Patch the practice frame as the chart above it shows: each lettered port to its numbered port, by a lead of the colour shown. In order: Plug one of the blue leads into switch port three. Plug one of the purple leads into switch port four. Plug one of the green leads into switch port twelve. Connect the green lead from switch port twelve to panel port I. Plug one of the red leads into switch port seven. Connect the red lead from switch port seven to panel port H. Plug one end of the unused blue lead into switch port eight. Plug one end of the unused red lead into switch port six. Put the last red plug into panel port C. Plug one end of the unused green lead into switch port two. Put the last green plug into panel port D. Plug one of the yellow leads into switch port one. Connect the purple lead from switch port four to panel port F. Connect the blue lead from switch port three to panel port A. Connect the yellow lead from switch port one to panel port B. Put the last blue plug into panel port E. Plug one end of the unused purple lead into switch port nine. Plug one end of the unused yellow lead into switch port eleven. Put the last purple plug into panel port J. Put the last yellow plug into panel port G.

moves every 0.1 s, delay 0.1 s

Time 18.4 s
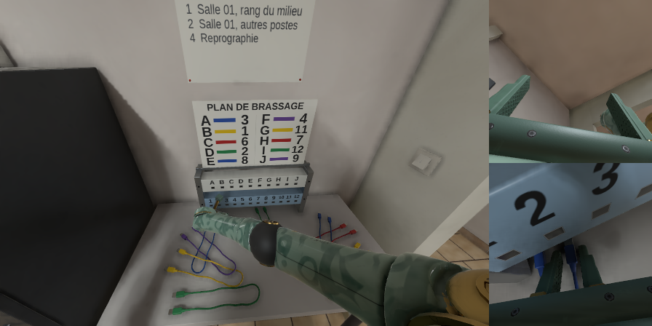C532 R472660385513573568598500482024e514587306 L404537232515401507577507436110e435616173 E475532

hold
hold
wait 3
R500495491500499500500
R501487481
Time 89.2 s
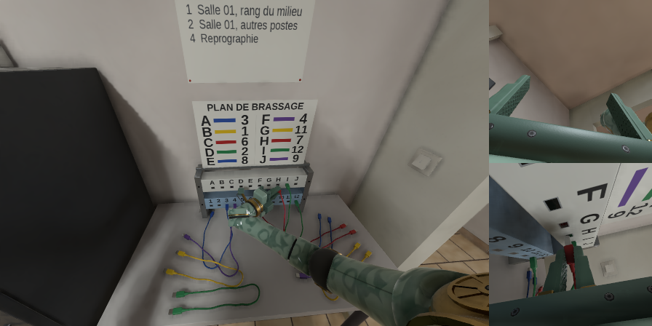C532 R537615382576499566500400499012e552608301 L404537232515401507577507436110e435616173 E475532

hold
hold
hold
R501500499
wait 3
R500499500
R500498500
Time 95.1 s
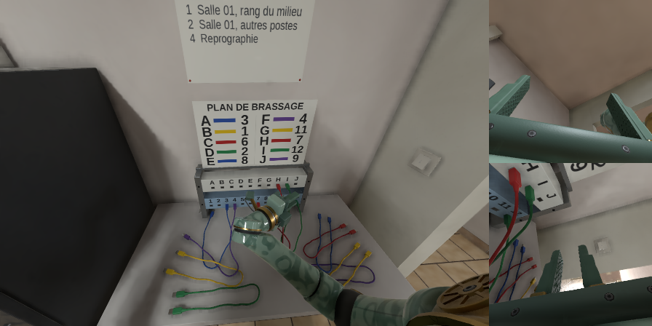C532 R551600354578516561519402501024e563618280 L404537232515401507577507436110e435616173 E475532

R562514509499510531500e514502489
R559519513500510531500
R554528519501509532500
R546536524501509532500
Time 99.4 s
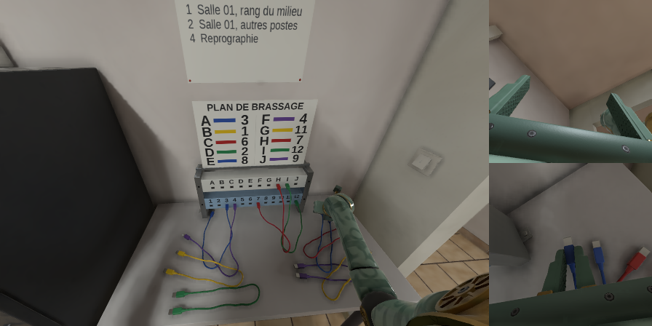C532 R592647382516580558596501472013e576615279 L404537232515401507577507436110e435616173 E475532

R503450480500496500500
R502451475501496499500
R500453472501496499500
R495455470500496500500e501502494
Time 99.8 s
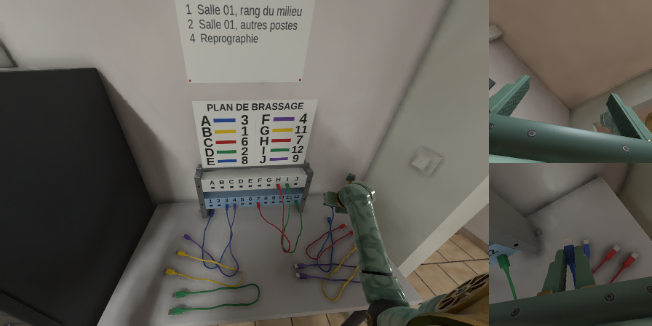C532 R593628373514579559597500477013e577616277 L404537232515401507577507436110e435616173 E475532

R488459468500495500500e496502497
R477465468500495500500e488505497
R467473471500496500500e480506498
R457483475500496500500
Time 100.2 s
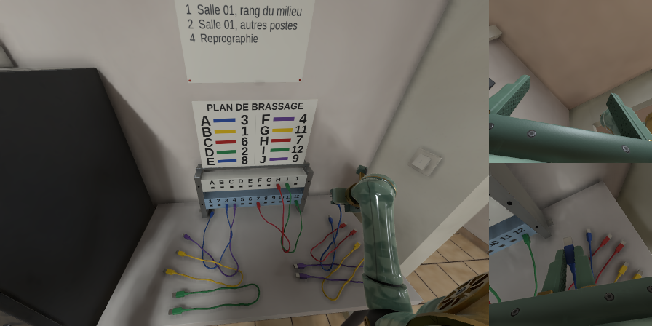C532 R584611359510579561599500484013e573618274 L404537232515401507577507436110e435616173 E475532

R451491480500495500500
R448498486500495500500
R446503491501496501500
R445507497501496501500
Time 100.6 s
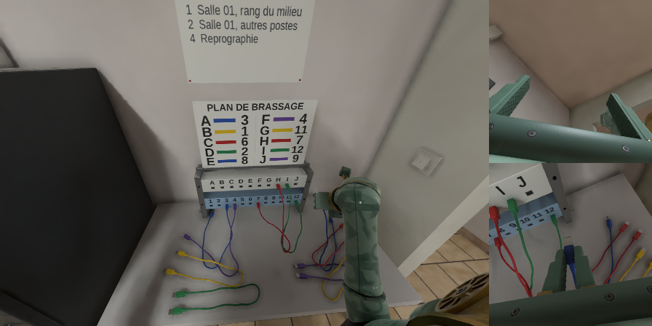C532 R563609353506578562600500490013e562621271 L404537232515401507577507436110e435616173 E475532

R445511501500495501500
R448514508500495501500
R451518514501495500500e500499504
R457524519501495500500e509498508
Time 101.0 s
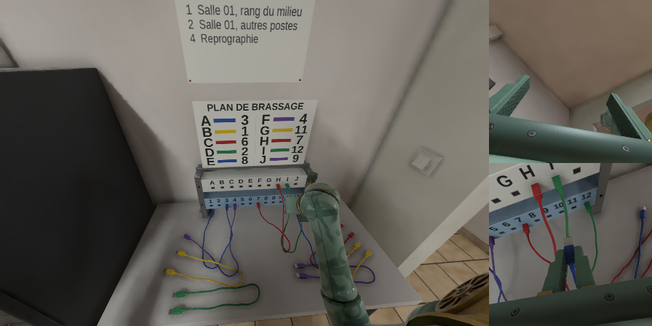C532 R541615356503577563600499497013e557621271 L404537232515401507577507436110e435616173 E475532

R464530524501495501500e512497510
R473536528501495501500e514496512
R480539531501495501500
R488539533501496501500
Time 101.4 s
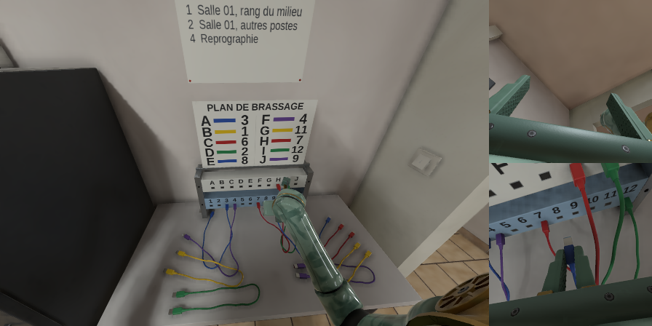C532 R528630367498577564600500503013e562619276 L404537232515401507577507436110e435616173 E475532

R493535532501497500500
R497525526501498500500
R499515519
R501506511
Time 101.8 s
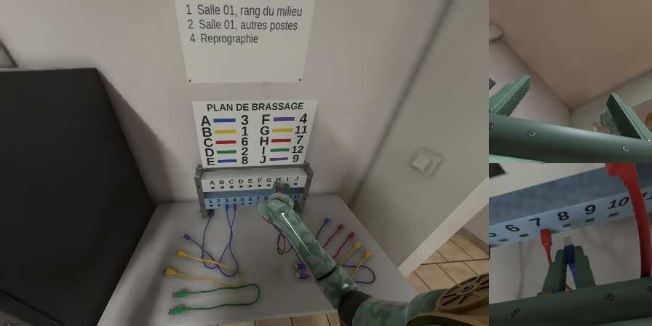C532 R526640377497576565600499506013e564617281 L404537232515401507577507436110e435616173 E475532

hold
R501500501
hold
hold
R500499502499500501500
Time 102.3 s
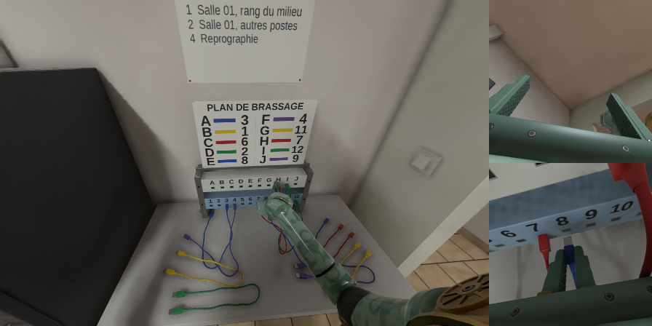C532 R526641379496576565600500506013e564617283 L404537232515401507577507436110e435616173 E475532

R500499503498499501500
R500499504
R500500505
R500500505
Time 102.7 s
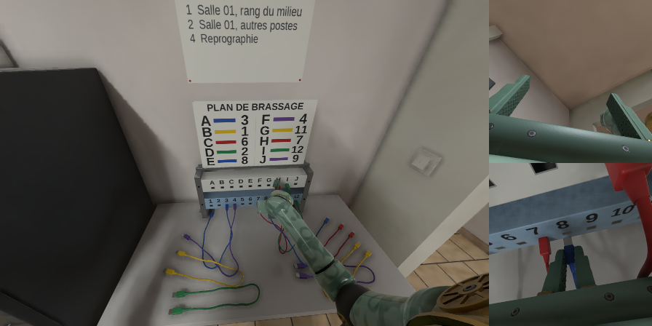C532 R526641381495577564600501507013e563616285 L404537232515401507577507436110e435616173 E475532

R500500505
R499499505
R499499506
R499499506
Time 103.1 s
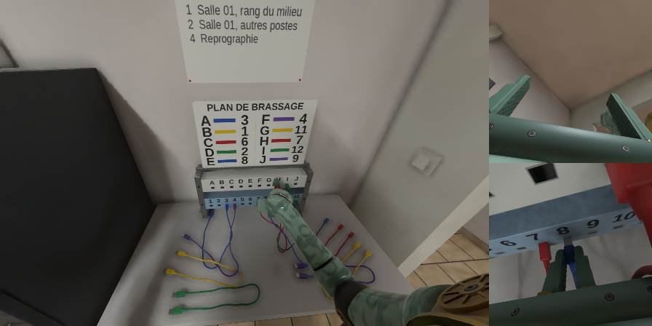C532 R526641382495577564600501506013e563616286 L404537232515401507577507436110e435616173 E475532

R500499506
R500499505
hold
hold
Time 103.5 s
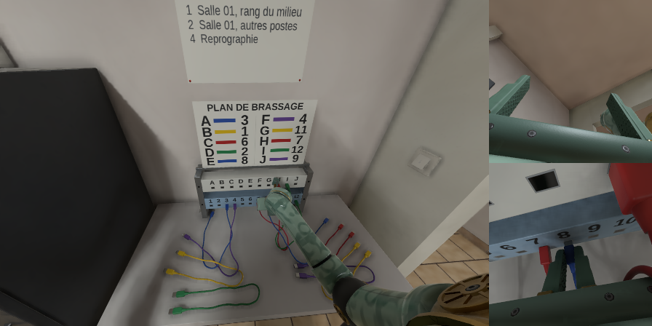C532 R526641384495577563600501507013e563615287 L404537232515401507577507436110e435616174 E475532

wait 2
R500499504
R499499506
R499499507
R499499509
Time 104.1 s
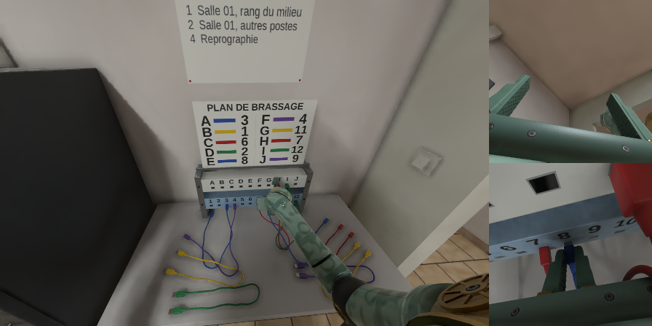C532 R526641384495577563600501507013e562615288 L404537232515401507577507436110e435616174 E475532

R499499510
R499499510501500500500
R499499509
R499499509
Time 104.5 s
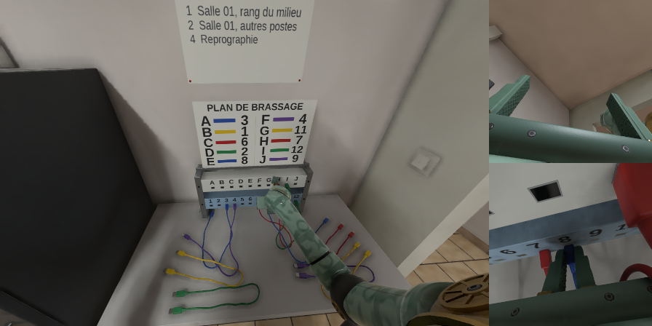C532 R525641386496578563600500506013e562614290 L404537232515401507577507436110e435616174 E475532

R499499509
R499499510
R499499511
hold
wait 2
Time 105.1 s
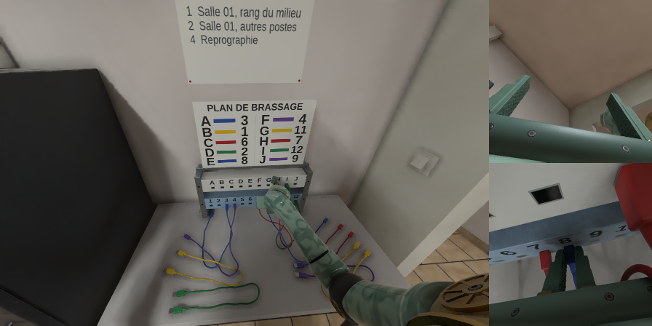C532 R525641386496578562600500507013e561614291 L404537232515401507577507436110e435616174 E475532

R500499504
R500499499
R500499498
hold
